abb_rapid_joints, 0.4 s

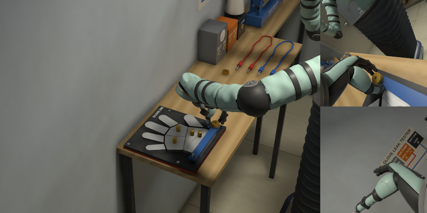R joints 44 15 -14 138 26 -91 148, 480 -72 481, 58 79 17, 81 -59 -5, 81, tips 13 -10 103, 18 89 104, 3 89 105. L joints 59 61 -72 80 145 -85 -76, 439 263 48, -1 1 -100, 48 88 0, 35, tips 13 -16 105, 20 -63 106, 5 -63 106. Torso joints 281. Base. Camera -44 1471 1096, 40 -69 -60, -87 -49 -2
T_ROB_R: MoveAbsJ [43.8,14.7,-13.6,138.2,26.0,-91.0,148.4], vmax, fine, tool0;
T_ROB_R: g_MoveTo 80.6;
T_ROB_R: Set_thumb [12.6,-10.2,103.3];
T_ROB_R: Set_index [17.8,89.0,104.3];
T_ROB_R: Set_middle [3.4,89.5,105.3];
T_ROB_L: MoveAbsJ [58.9,61.3,-72.0,79.9,145.2,-85.2,-76.3], vmax, fine, tool0;
T_ROB_L: g_MoveTo 34.8;
T_ROB_L: Set_thumb [13.1,-15.6,104.8];
T_ROB_L: Set_index [20.5,-63.0,105.6];
T_ROB_L: Set_middle [4.9,-63.0,105.8];
Set_torso [281.1];
Set_base [0.0,0.0,0.0];

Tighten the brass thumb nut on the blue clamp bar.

T_ROB_R: MoveAbsJ [43.9,14.7,-13.5,138.1,26.1,-90.9,148.4], vmax, fine, tool0;
T_ROB_L: MoveAbsJ [54.2,74.6,-75.6,100.0,121.5,-39.3,-42.6], vmax, fine, tool0;
T_ROB_L: g_MoveTo 34.9;
T_ROB_L: Set_thumb [13.2,-14.9,104.8];
T_ROB_L: Set_index [20.5,-63.7,105.6];
T_ROB_L: Set_middle [4.9,-62.9,105.9];
